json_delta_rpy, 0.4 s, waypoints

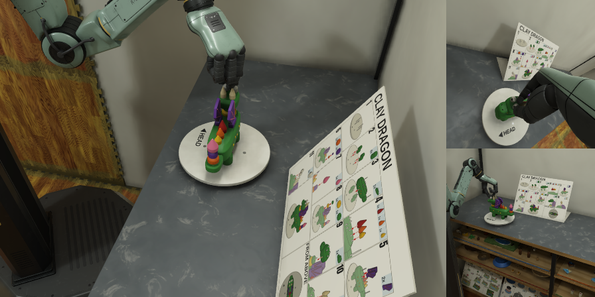R 517 -262 184, 0 0 -100, 25 -97 0, 0, tips 19 43 148, 21 70 149, 8 53 90, -13 48 79. Base. Camera 251 -992 715, 24 68 -69, 94 -34 -1

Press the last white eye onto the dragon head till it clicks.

{"arm": {"position": {"x": -2.0, "y": 3.3, "z": 16.7}, "rotation": {"roll": 0.0, "pitch": 0.0, "yaw": 3.5}, "thumb": {"thumb_x": 0.1, "thumb_y": -0.3, "thumb_z": -0.1}, "index": {"index_x": 0.0, "index_y": 0.4, "index_z": 1.0}, "middle": {"middle_x": 0.0, "middle_y": -0.1, "middle_z": 0.0}, "ring": {"ring_x": 0.0, "ring_y": 0.0, "ring_z": 0.5}}, "base": {"forward": 0.0, "left": 0.1, "turn_left": 0.0}}
